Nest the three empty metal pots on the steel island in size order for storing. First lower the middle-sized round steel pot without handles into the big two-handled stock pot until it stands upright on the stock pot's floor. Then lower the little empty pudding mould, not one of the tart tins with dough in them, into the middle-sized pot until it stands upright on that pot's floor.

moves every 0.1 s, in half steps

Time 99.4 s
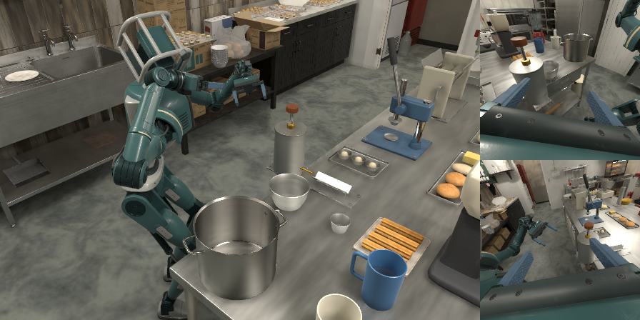C533 R477623566567532567572494431110e428651471 L514667626514532406403523493110e468706710

hold
R500494500 L500494500
R500482500e500482500 L500482500e500482500
R500464500e500464500 L500464500e500464500
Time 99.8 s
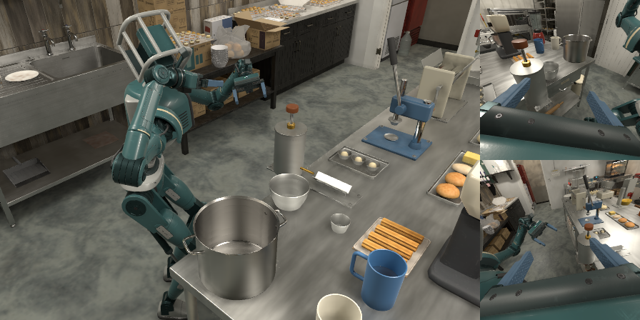C533 R477620566567532567572494431110e427649471 L514664626514532406403523493110e468704710

R500452500e498452501 L500452500e502452499
R500450500e496450501 L500450500e503452500
R500450500e496450501 L500450500e503452500
R500454500e500454500 L500454500e500454500
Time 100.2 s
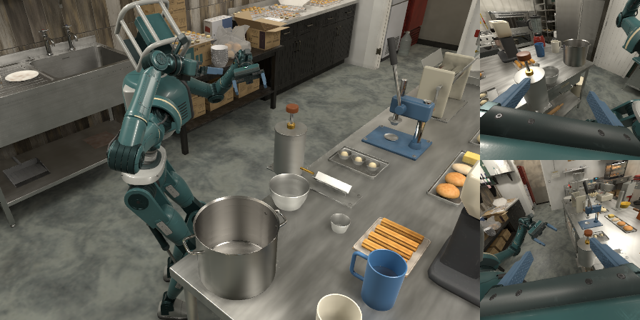C533 R477610566567532567572494431110e426639471 L514653626514532406403523493110e469694710

R500462500e506462498 L500464500e496460501
R500478500e509478498 L500480500e493474501
hold
R500500500
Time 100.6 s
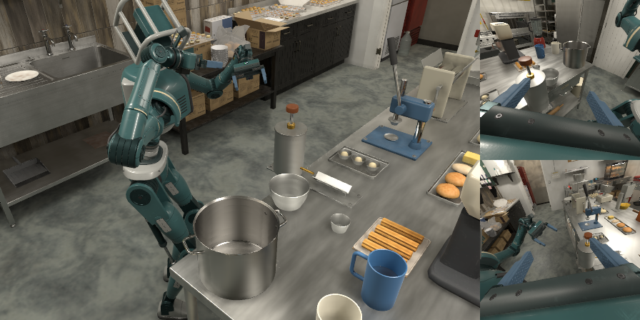C533 R477606566567532567572494431110e428634471 L514649626514532406403523493110e468688710

L500498500
hold
hold
R502500499
R507500496501502502500
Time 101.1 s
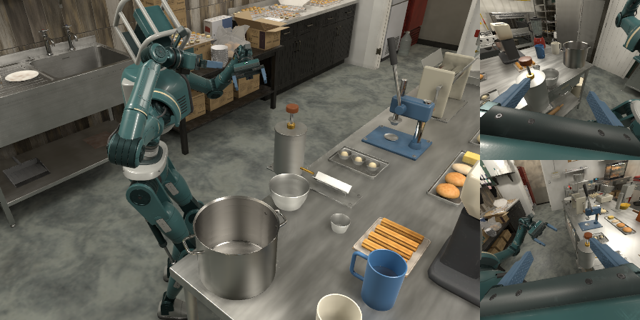C533 R477606566567532567572494431110e428634471 L514649626514532406403523493110e468688710

R516502491504504505500
R527504485506508510500
R537508476509512513500
R549512468512516516500
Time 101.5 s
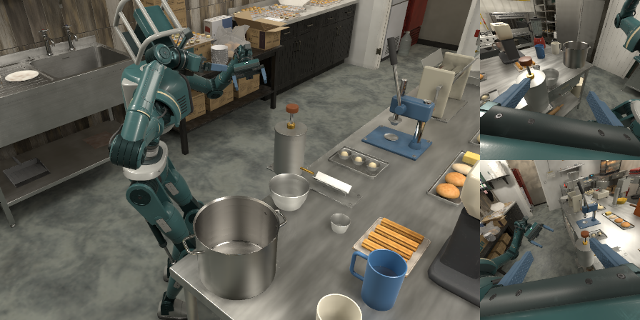C533 R482607563569533565568501427110e429635471 L514649626514532406403523493110e468688710

R561518463513518521500e510514496
R570526458515520524500e511516498
R576536453515524527500e517520498
R582550448516528531500e521522497
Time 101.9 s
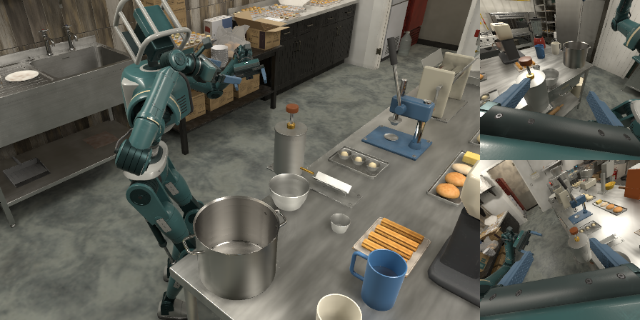C533 R496612554571538559555520419110e432639470 L514649626514532406403523493110e468688710

R587564445515530535500
R586576444513532536500
R585592445512534538500e524526500
R579604447509534537500e531530502 Le498498501
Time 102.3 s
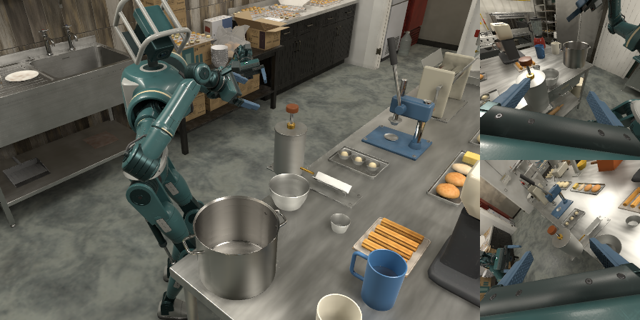C533 R514627543571552547529540413110e437644470 L514649626514532406403523493110e468688710

R574614448506534537500e531530502
R564622452502534538500e528524505 Le501500502
R553630454499534538500e525522505
R543628458496532535500e527524506
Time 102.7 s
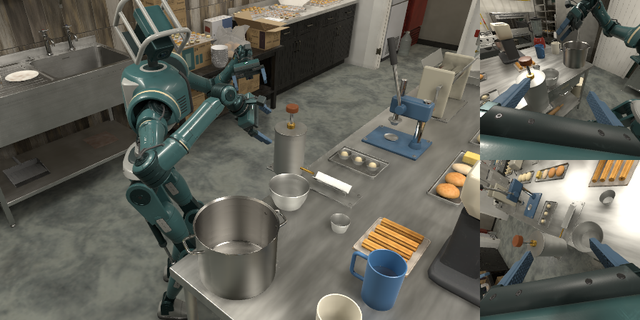C533 R528652533564569533495546411110e443649471 L514649626514532406403523493110e468688710

R532628461493530535500e531524508
R522624465491528532500e529520509
R513612470488526526500e522518507
R506602473488522523500e519518507
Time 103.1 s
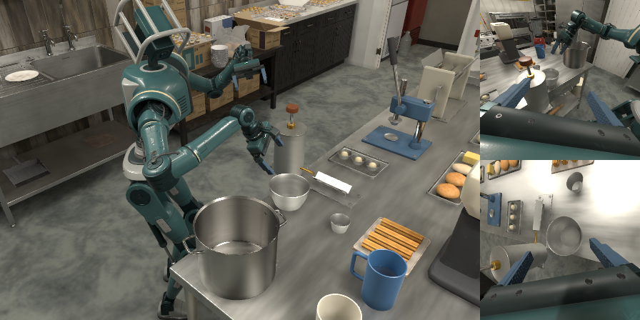C533 R534678526551584517467537413110e449654473 L514649626514532406403523493110e468688710

R500592473487520522500e519514507
R499580477487516519500e519512507
R497564481488512513500e517506507
R495548485491510511500
